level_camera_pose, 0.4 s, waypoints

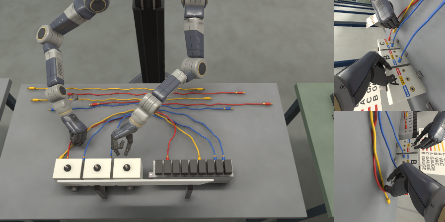R -399 1182 474, -22 76 -61, 92 -4 -38, 4, tips 15 33 124, 15 61 125, 7 44 74, -10 40 66, -21 39 59. L -179 1089 395, -2 68 -73, 100 4 0, 7, tips 15 -31 124, 15 -63 126, 6 -44 74, -9 -40 66, -21 -39 59. Base. Camera 1202, 0 88 47, 100 0 0
R400796369478576439592496462004t500500500i500500500m500500500r500500500l500500500 L455772349498568427600504500007t500500500i500500500m500500500r500500500l500500500 B500500500

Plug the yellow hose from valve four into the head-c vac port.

R397796368478577439592496462005t500499500i499500500r500500499 Lt500501500i499499500m500501499
